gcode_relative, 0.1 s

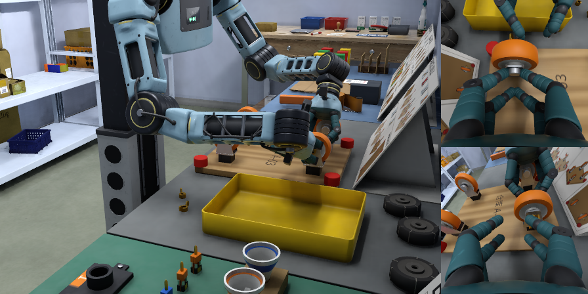R 431 -135 935, -13 86 -49, 98 3 -21, 33, tips 19 -25 131, 19 25 131, -19 25 131, -19 -26 131. L 464 -41 919, 0 -64 -77, -100 -1 0, 14, tips 18 15 130, 19 -15 131, -19 -4 130, -19 5 130. Base. Camera 658 -1171 1316, -35 87 -34, 93 37 -1

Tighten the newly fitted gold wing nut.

T1 G91 G1 X5.6 Y0.5 Z-3.4 A0.0 B0.0 C0.0 S33.8
T2 G91 G1 X0.0 Y0.0 Z0.0 A0.0 B0.0 C0.0 S0.0
